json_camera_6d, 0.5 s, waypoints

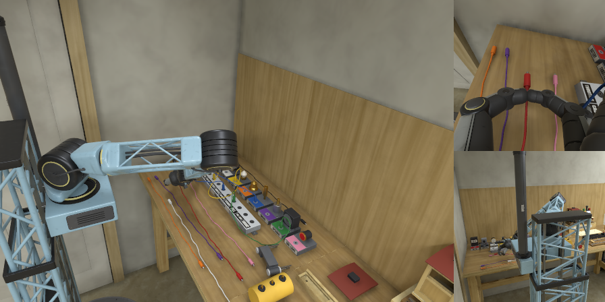R -266 149 1595, -32 19 93, 87 -32 37, 0, tips 0 -14 158, 30 128 153, 0 4 160, -30 109 170. Base. Camera 973, 5 -88 -47
{"arm": {"position": [-0.266, 0.149, 1.595], "rotation": [-0.368, -0.927, 0.067, 0.874, -0.321, 0.366], "gripper": 0.000, "thumb": [0.000, -0.014, 0.158], "index": [0.030, 0.128, 0.153], "middle": [0.000, 0.004, 0.160], "ring": [-0.030, 0.109, 0.170]}, "base": [0.000, 0.000, 0.000]}

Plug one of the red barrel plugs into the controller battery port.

{"arm": {"position": [-0.239, 0.119, 1.579], "rotation": [-0.630, -0.772, 0.082, 0.730, -0.553, 0.401], "gripper": 0.000, "thumb": [0.000, 0.011, 0.139], "index": [0.030, 0.117, 0.164], "middle": [0.000, -0.031, 0.128], "ring": [-0.030, 0.109, 0.170]}, "base": [0.000, 0.000, 0.000]}
